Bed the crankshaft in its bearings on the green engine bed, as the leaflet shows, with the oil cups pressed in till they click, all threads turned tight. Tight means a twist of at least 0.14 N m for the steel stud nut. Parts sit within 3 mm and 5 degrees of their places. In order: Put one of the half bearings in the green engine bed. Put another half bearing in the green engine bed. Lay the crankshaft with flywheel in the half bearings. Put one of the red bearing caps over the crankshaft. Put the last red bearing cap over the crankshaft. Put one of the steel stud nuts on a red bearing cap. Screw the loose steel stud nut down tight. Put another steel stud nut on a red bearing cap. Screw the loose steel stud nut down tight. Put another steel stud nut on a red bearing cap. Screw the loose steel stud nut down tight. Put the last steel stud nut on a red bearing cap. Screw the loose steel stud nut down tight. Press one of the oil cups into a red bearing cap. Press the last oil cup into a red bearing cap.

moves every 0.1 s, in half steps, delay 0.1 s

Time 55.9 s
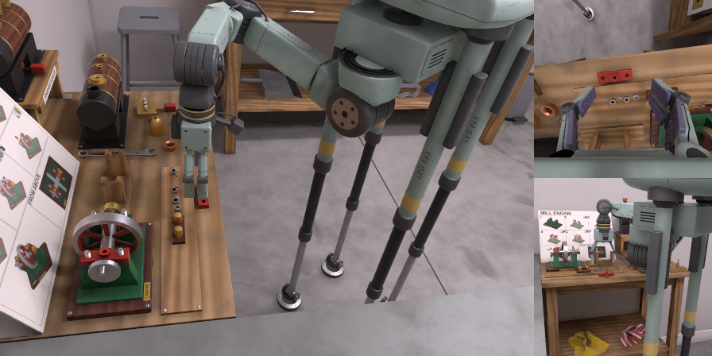C541 R477650422499600500512500401086e491603511

R506530510500492500500
R502520503
hold
R499502498
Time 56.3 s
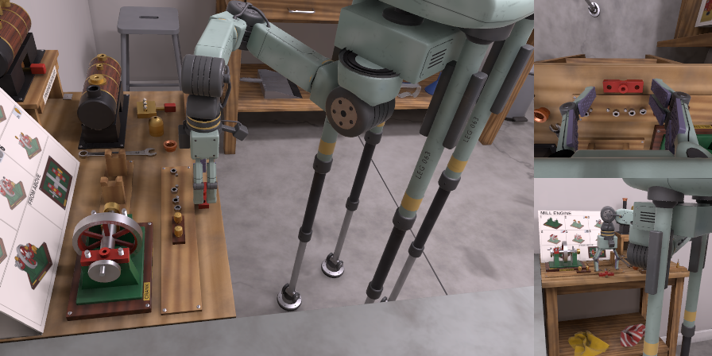C541 R478655424500600500517500402086e492606512

hold
R500500500
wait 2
R500510500
R500522500
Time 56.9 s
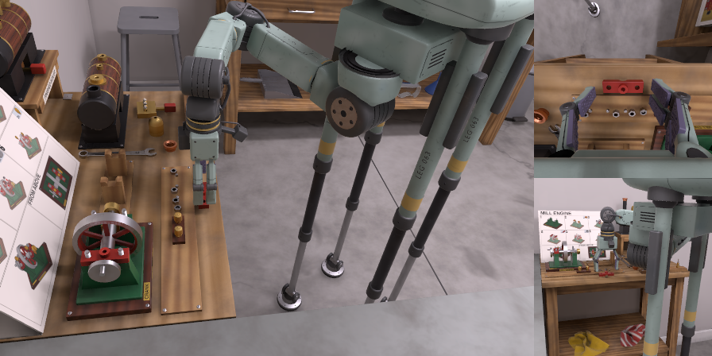C541 R478656424499600500517500401086e492606512

R500524500
R498518501
R500510500
R500504500
